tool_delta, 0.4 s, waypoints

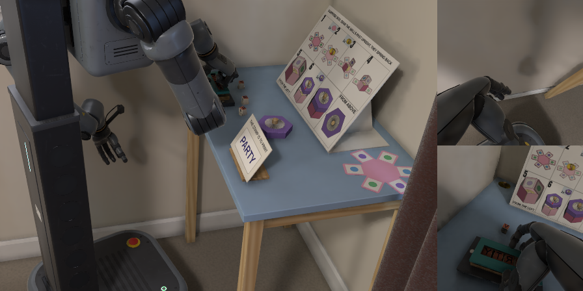R 38 790 1485, -18 95 24, 98 15 12, 25, tips 17 18 108, 26 74 109, 6 45 64, -13 42 57. L -282 1082 1458, 52 81 -25, 40 -50 -77, 96, tips 17 13 122, 29 -106 123, 6 -107 125, -18 -107 121. Camera 1609, 3 57 82, 100 -5 0

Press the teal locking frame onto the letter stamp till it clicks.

R497501510500500500485t501508498i499492498m500500500r500499501 Lt500500500m500500500
